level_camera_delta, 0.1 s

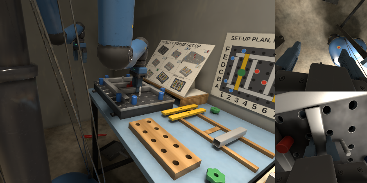R 18 260 749, 0 100 0, 51 0 -86, 25. L -409 199 1122, 0 100 0, 82 0 -58, 94. Base. Camera 331, 3 34 94, 100 -9 0

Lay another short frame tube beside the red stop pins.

R499502502500500500489 L500500500 B500500500
